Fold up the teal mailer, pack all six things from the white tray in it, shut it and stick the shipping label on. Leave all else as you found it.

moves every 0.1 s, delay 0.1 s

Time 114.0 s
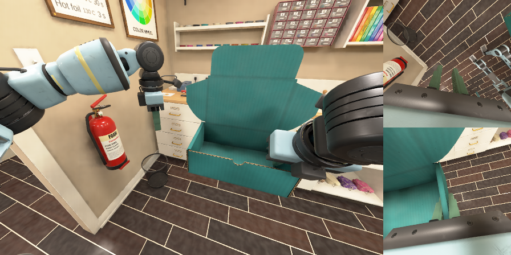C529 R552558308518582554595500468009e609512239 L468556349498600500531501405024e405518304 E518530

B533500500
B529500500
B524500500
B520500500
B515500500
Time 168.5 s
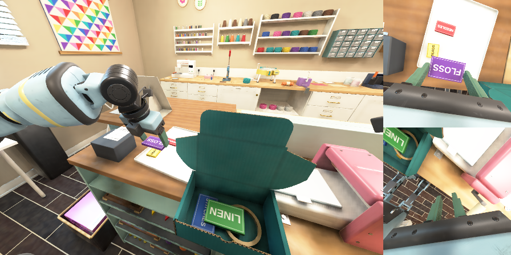C529 R574555269500600500585500553024e627523219 L466565337513594533592500461082e385528299 E518530

L506498439499496500500
L520499444499496501500
L537500455e540477519
L551501467499499500500e556474523
L559501476499499500500e566477523
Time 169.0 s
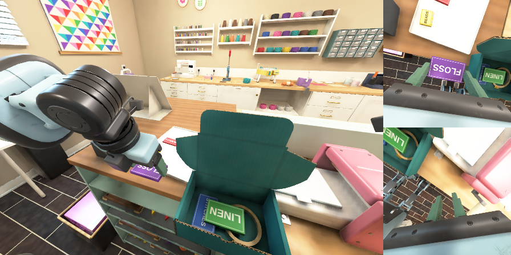C529 R574555269500600500585500553024e627523219 L473564307511594533594501466082e390521300 E518530

L561500481e570481518
L561500482500499499500e569484511
L560502483e567488505
L558510484
L551520487500500500500
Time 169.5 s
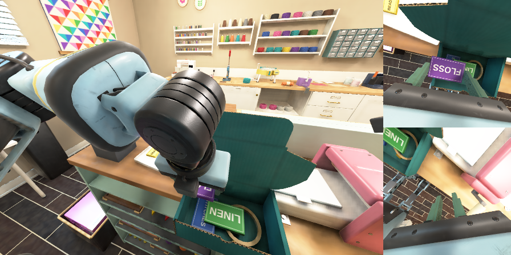C529 R574555269500600500585500553024e627523219 L504564296511594533595500468082e427511308 E518530

L531536493
L513546498500500499500
L502541500e507519506
L500529500
L500514500
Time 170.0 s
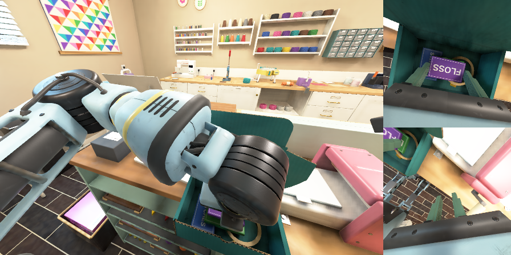C529 R574555269500600500585500553024e627523219 L519582292511594532595500468082e445518310 E518530

hold
hold
L500500500500500500514
L500500500500500500511
hold
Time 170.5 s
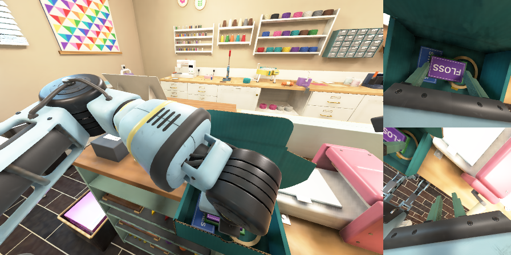C529 R574555269500600500585500553024e627523219 L519586292511594532595500468090e446520311 E518530

hold
L500497500
L500485500
L499471500
L497457500
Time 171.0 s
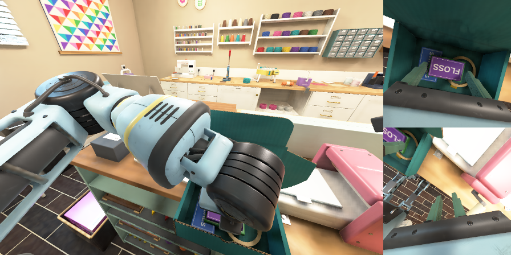C529 R574555269500600500585500553024e627523219 L519581292511594532595500468093e445519310 E518530

L491451502498500501500e485476492
L472462508495501502500e465486497
L453479513492501503500e447500502
L443492516490501503500e438511502
L440498517489501503500e437516498
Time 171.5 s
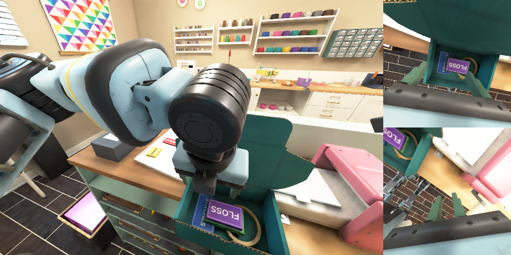C529 R574555269500600500585500553024e627523219 L504563296508597525594500467093e430512309 E518530

L440501517489501504500e438519494
L440501518489501504500e441520489
L443502523490501504500e449521487
L449502531491501504500e460518487
L462502543493502503500e476515492
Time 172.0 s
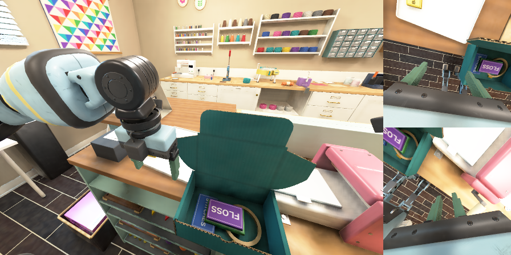C529 R574555269500600500585500553024e627523219 L474563307503600506594499465093e398522305 E518530

L476503553495503502500e492512499
L491505559498503502500e509507507
L501507562500503501500e520505512
L507510562e527502514
L509513562501502500500
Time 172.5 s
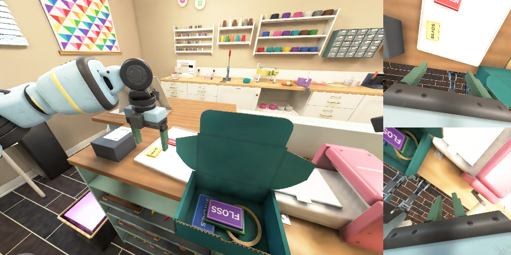C529 R574555269500600500585500553024e627523219 L466565337501600499592499461093e395527305 E518530

L512515561501503500500
L513517559501503501500
L513516553501502501500
L512515547501502500500
L510512539
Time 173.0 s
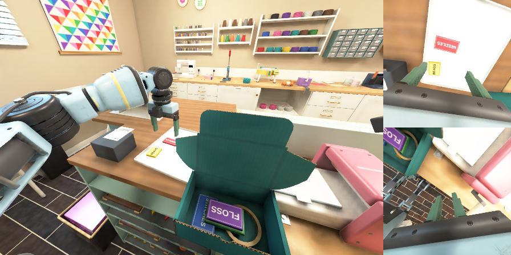C529 R574555269500600500585500553024e627523219 L472572367500600499590499457093e416530313 E518530

L508509530
L505506517
hold
L500501502
L500500501
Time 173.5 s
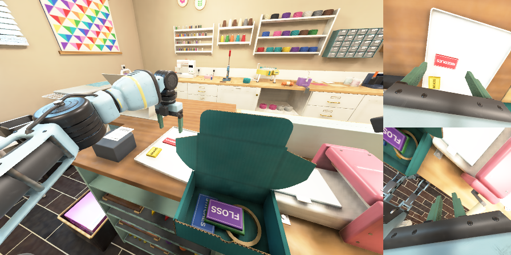C529 R574555269500600500585500553024e627523219 L475576377500600499590499456093e431532315 E518530

L501501500501501500496
L500509499e494500499
L498519499
L497527498500501501500
L498531498
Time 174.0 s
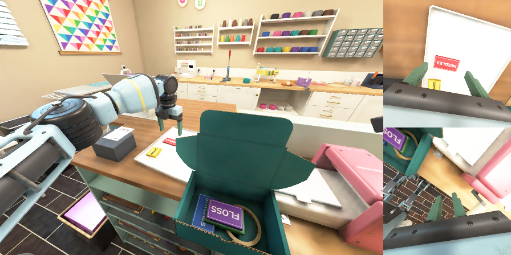C529 R574555269500600500585500553024e627523219 L474581377500600500589500455089e429533315 E518530

L499527499
L499520500
L500512500
hold
hold
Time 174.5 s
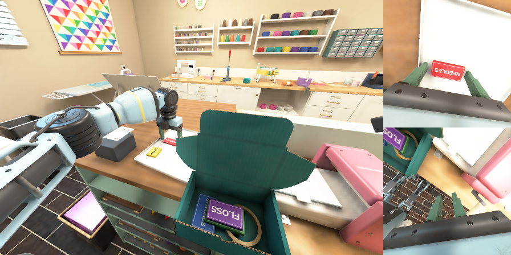C529 R574555269500600500585500553024e627523219 L474592376499600500589501454089e426539315 E518530

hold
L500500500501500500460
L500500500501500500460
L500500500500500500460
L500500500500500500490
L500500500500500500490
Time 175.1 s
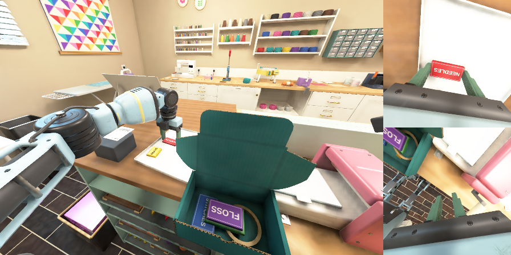C529 R574555269500600500585500553024e627523219 L474592376499600501589501454074e426539315 E518530

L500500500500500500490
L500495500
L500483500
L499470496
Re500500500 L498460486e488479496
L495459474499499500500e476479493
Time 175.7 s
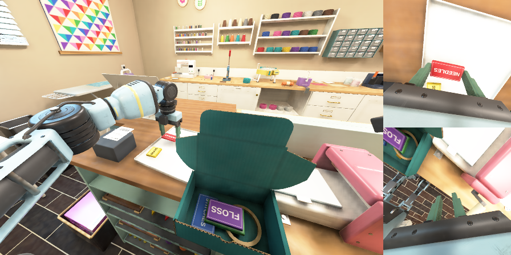C529 R574555269500600500585500553024e627523219 L474583375499600501589501454074e426536315 E518530

L491468462499498500500e466483492
L489479454499498500500
L488485448499497500500
L489486444499497500500
L490489441499497500500e464496485
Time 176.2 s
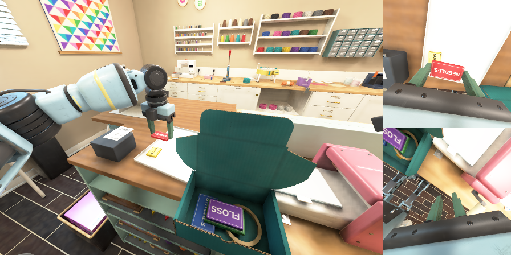C529 R574555269500600500585500553024e627523219 L469568352500600501591501458074e407529310 E518530

L491492440499497500500e469494485
L493495439499497500500
L497497439499496500500
L508499442499496501500
L521500446499497501500
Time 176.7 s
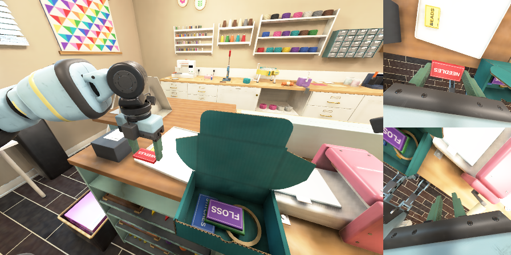C529 R574556269500600500585500553024e627523219 L465565321500600502593501464074e392527303 E518530

L537500457499498500500e528485510
L550500469
L557500477499499500500
L559501481
L560501483500499499500e561490509
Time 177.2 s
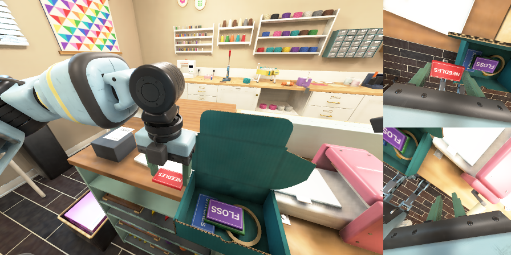C529 R574555269500600500585500553024e627523219 L488565301499600501594501466074e409521308 E518530

L559502484500499499500e559490504
L556508485e557496501
L551517486500499499500e551504500
L534533491e533513502
L515543498
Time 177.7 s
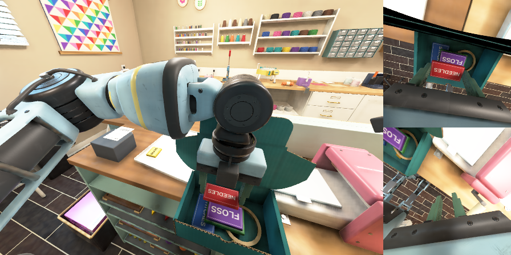C529 R574555269500600500585500553024e627523219 L517570293499600500595501468074e439518311 E518530

L503540501
L500529501
L500515500
hold
hold
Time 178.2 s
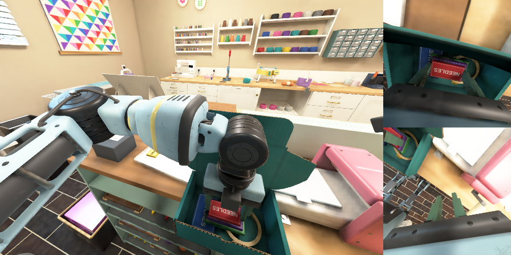C529 R574555269500600500585500553024e627523219 L519585292500600500595500468074e444526313 E518530

hold
L500500500
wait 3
L500500500500500500514
L500500500500500500511
hold
hold
L500496500
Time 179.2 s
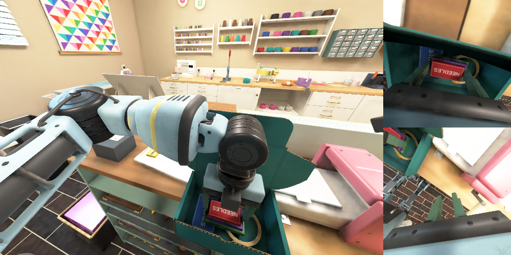C529 R574555269500600500585500553024e627523219 L519585292500600500595500468085e444526313 E518530

L500485500
L499471500
L497457500
L487455503
L468467509e468484497
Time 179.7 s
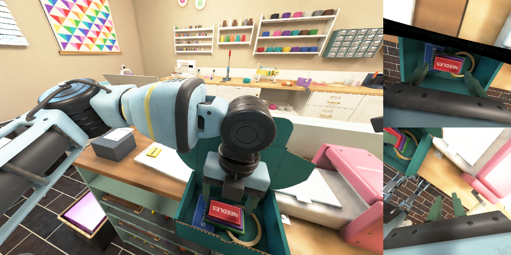C529 R574555269500600500585500553024e627523219 L518574292500600500595500468085e443521311 E518530

L452483514e452494499
L444494516e444504499
L442499516e442509496
L442500516e441509491
L444500518
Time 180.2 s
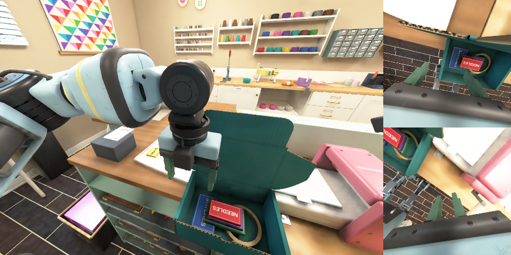C529 R574555269500600500585500553024e627523219 L494564300500600501595500468085e418519310 E518530

L446500523
L452501531
L463502541
L476502551e489507496
L489504557e503504503
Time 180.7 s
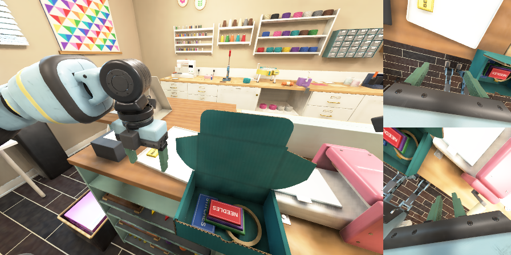C529 R574555269500600500585500553024e627523219 L468564315500600501595500468085e393526304 E518530

L495507559e511504507
L496513559e515505509
L493517556
L490519551501500500500
L490519543
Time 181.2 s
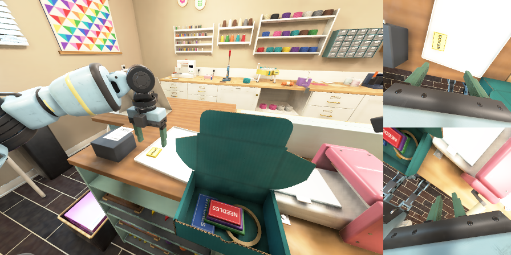C529 R574555269500600500585500553024e627523219 L463569345500600500595500468085e397529307 E518530

L492516532
L495511521
hold
L501501503
hold
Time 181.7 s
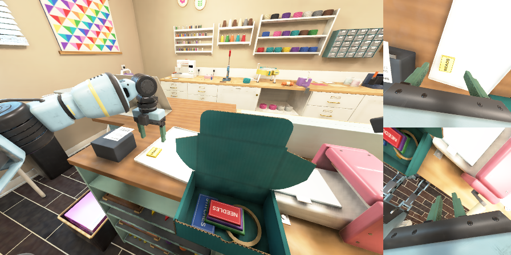C529 R574555269500600500585500553024e627523219 L459576360500600500595501468085e402533309 E518530

hold
L500510496500500500469
L499520493
L498528493
L499530495e494510499
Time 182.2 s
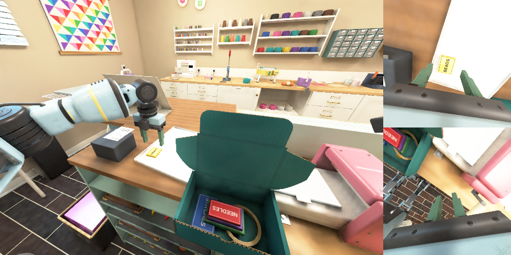C529 R574555269500600500585500553024e627523219 L459582358499600501595501468059e400535309 E518530

L500526498
L500518500
L500509500
hold
hold
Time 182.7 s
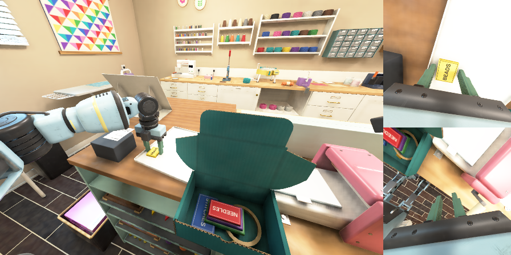C529 R574555269500600500585500553024e627523219 L458592357500600501595501468054e398539308 E518530

L500500500
L500500500500500500460
L500500500500500500460
L500500500500500500460
L500500500500500500490
L500500500500500500490
L500500500500500500490
L500498500
L500487500
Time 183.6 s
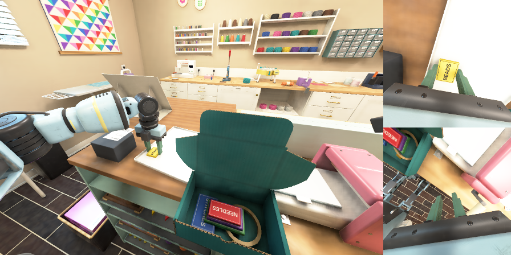C529 R574555269500600500585500553024e627523219 L458592357500600501595501468044e398539308 E518530

L501472498
L504459490
L508452480e499479496
L513457465e497479495
L515468452e494484494
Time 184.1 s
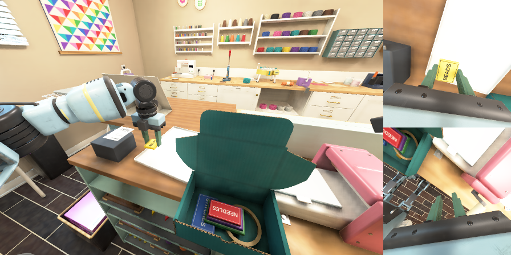C529 R574555269500600500585500553024e627523219 L460576353500600501595501468044e398533308 E518530

L511480443e488491492
L506489439e484493490
L504495438
L508498439499500500500
L523500446
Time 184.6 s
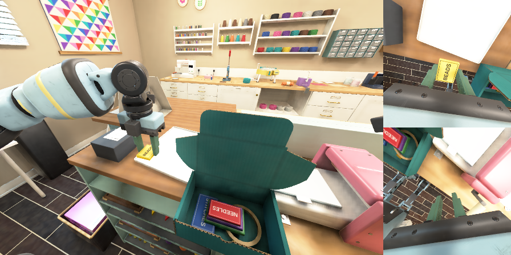C529 R574555269500600500585500553024e627523219 L465565324500600502595501468044e392527303 E518530

L540501456
L553501468e549485517
L559501477e557485516
L562500481e562485512
L562501483
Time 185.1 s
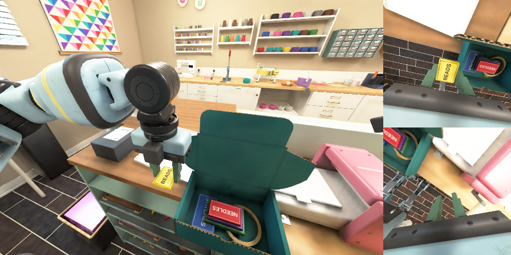C529 R574555269500600500585500553024e627523219 L486565302499600501595501468044e410521309 E518530

L562503483
L559509484
L544525489
L526540494e525516503
L511540498
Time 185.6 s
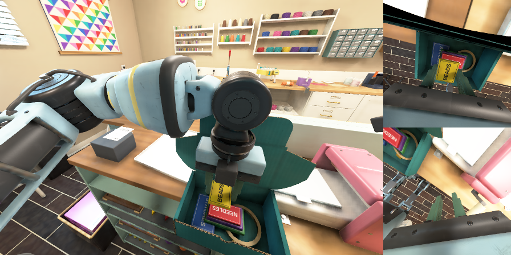C529 R574555269500600500585500553024e627523219 L516570293499600501595501468044e440519311 E518530

L503530500500500500500
L500516501
hold
hold
hold
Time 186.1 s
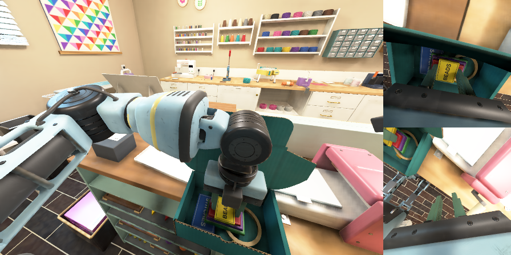C529 R574555269500600500585500553024e627523219 L519583292500600500595501468044e444525312 E518530

L500500500500500500514
L500500500500500500511
hold
hold
L500494500
L500483500
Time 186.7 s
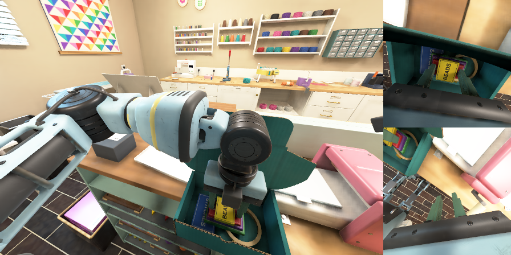C529 R574555269500600500585500553024e627523219 L519583292500600500595501468055e444525312 E518530

L498470500
L494460501500502500500
L484458504500506500500e483479495
L469464508500510500500
L457472511500513500500
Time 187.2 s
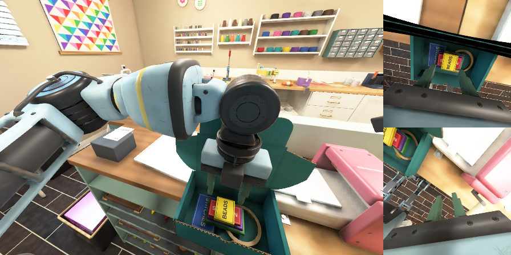C529 R574555269500600500585500553024e627523219 L515567293500600501593501464055e440518311 E518530

L450480514500515500500
L449483515500516500500
L450484514499516501500e452505494
L455486512499515501500e458504492
L462489510500512501500e467504492
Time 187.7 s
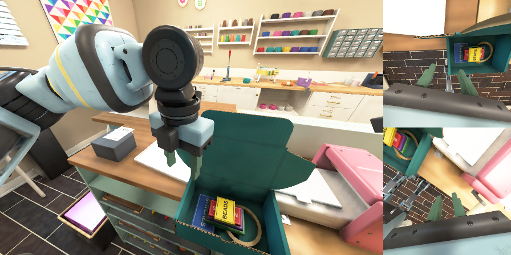C529 R574555269500600500585500553024e627523219 L490555301501600501580500440055e415518309 E518530

L475492507500508501500
L489497504
hold
hold
hold
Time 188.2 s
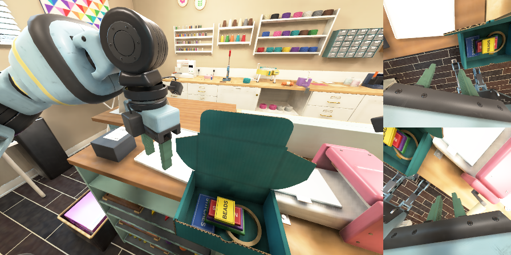C529 R574555269500600500585500553024e627523219 L479551304500600501572501431055e405519307 E518530

B496500500
B484500501
L500499498 B468501502
B454501502
B447501502
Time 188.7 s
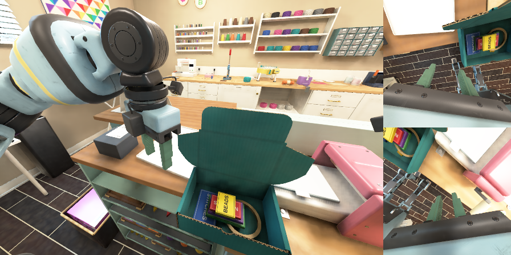C530 R573555269500600500585501553024e626523218 L479551304499600500572500431055e405519306 E518530

B447501502
B455501502
B467501502
B484501501
hold
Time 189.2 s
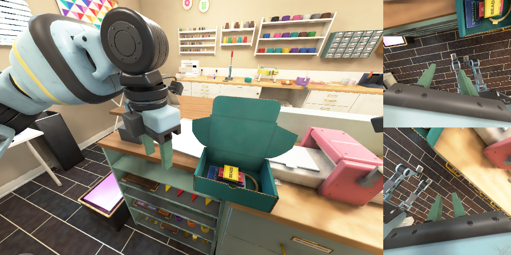C529 R574555269500600500585500553024e627523220 L479551304500600501572501431055e406519308 E518530

hold
hold
hold
hold
hold
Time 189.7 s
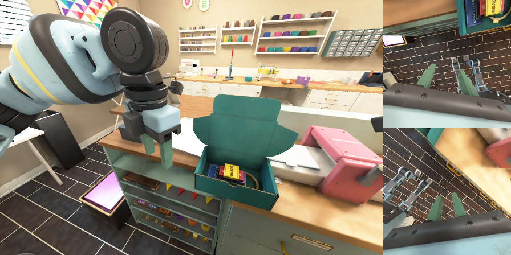C529 R574555269500600500585500553024e627523219 L479551304500600501572501431055e405519307 E518530

hold
R502494512500496500510 L502495511500508500479e502493498
R503486525500492500500 L504489524500517500500e505490498
R504479540500488500500 L507483538499525500500e512492501
R505475550500485500500 L509479547499531499500e518491502
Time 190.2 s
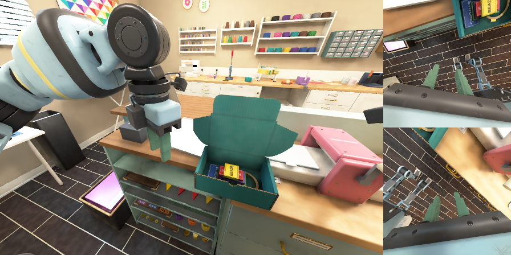C529 R574552274500600500582500557034e625522222 L480549309500600501564501423034e406517307 E518530

R506472554500483500500e474481533 L511476551500535499500e524490503
R506471555500482500500e470477532 L513476552501537499500e531492504
R503474556501482500500e466482534 L518480550501536499500e539495505
R499479556502482501500e462488537 L524484548500533498500e544493503
R493488555502480502500e460494537 L532494541500529496500e547492500
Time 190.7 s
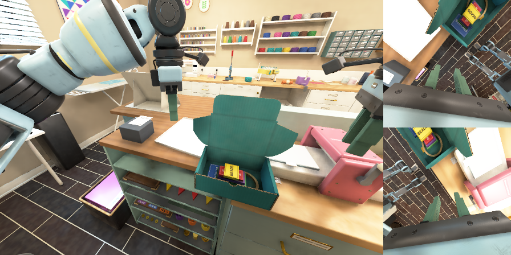C529 R577538303499600499560501580034e611513240 L487537335501600500506499400034e421513308 E518530

R486498554503478503500e457499537 L539503534500525495500e549497498
R486517543503482503500e471509527 L532520524501517496500
R492538525503490502500e496518513 L518538513501509497500
R497545510 L507542505
R499536503501499500500 L502533501
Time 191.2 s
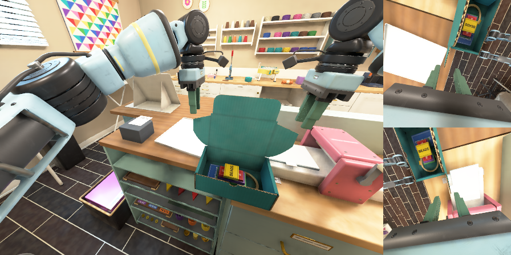C529 R573543326494600501533501594034e596515256 L502544351506600497468499405034e440515309 E518530

R500520500 L500519499
R500508500 L500508499
hold
R500500500
R500500500500500500466 L500500500500500500466
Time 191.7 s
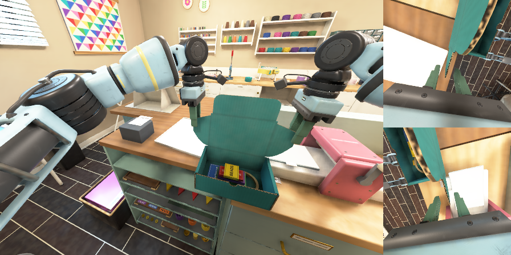C529 R572553327494600502532500595034e599521256 L503553351507600498467500405034e437520312 E518530

hold
hold
hold
hold
hold
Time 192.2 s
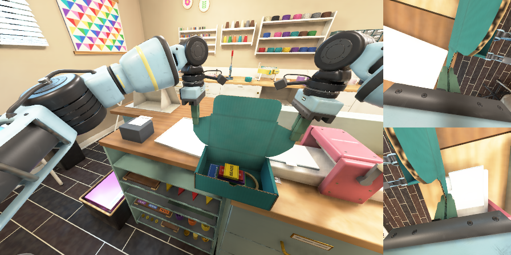C529 R572553327493600502532500595002e599521256 L503553351507600498467500405002e437520312 E518530

hold
R499500497500506500500 L499500498500494500500
R497500494500515500500 L498500494500484501500
R494500489501527500500 L499500488500472500500e488495499
R490501485502539500500 L499501482501461500500e484492498
R486501485503545500500e511489486 L502501479502455499500e485488496
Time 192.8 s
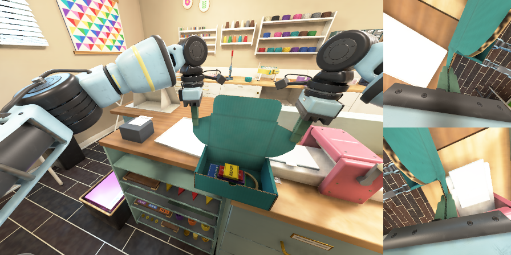C529 R571553324494600504552500585002e602521254 L502553348508600500490501401002e433520311 E518530

R483502486504547501500e507486488 L505502478502453499500e489486494
R481502488504547501500e503488491 L508502479502453498500
R480503491506547502500e500490495 L511503480502453497500
R479504493507546502500e498490496 L513504481503454495500
R480505495510543502500e497490497 L513505483505457493500
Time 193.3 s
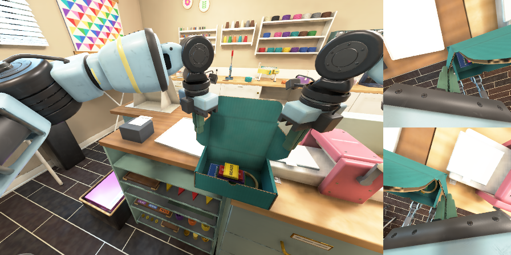C529 R562554317501599514599497517002e605515248 L505554337508599513568504427002e427513309 E518530

R482506495512537502500e499492496 L511507485507463492500
R487508494515525501500e504493492 L506509487510475491500
R492511492518513498500e509496489 L501511488514486492500
R496513489520506496500 L497514489518494493500e487502500
R497516489522502494500 L496517490520498493500e488507502
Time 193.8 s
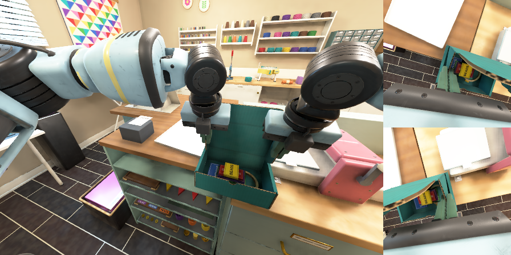C529 R553558314512593534593502462002e605511245 L510558329512593536597498474002e426508306 E518530

R498518490522500493500 L495519492521499494500
R499517490521499493500 L495519493521500495500
R500516492519499493500 L495517495519501496500
R500514494516499494500 L496515497516500496500
R500509497511499497500 L497511499511499497500
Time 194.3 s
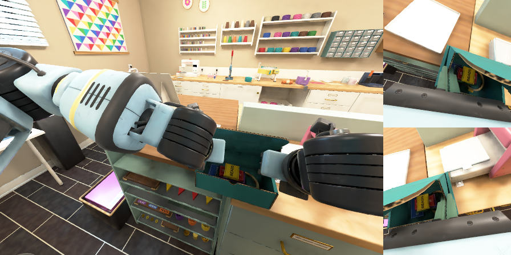C529 R552567309524571567593503464002e609513243 L508566324523570567596496471002e422511307 E518530

R500505498507499499500 L498506501506499499500
R500502499 L498503502503499500500
hold
hold
hold
